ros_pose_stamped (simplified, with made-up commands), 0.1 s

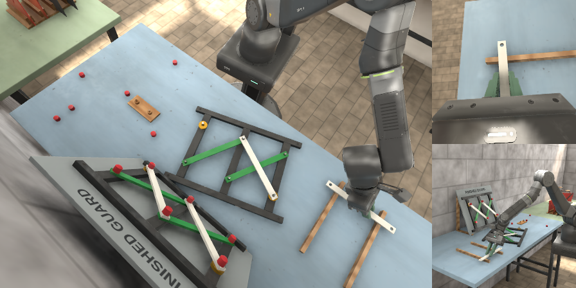R 458 574 878, 9 64 -77, 99 -14 0, 18. Camera 794 208 1564, -37 -17 -91, -52 85 5
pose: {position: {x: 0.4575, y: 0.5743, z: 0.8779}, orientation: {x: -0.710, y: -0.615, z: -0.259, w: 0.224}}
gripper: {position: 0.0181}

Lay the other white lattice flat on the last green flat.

pose: {position: {x: 0.4580, y: 0.5723, z: 0.8842}, orientation: {x: -0.711, y: -0.613, z: -0.261, w: 0.226}}
gripper: {position: 0.0000}
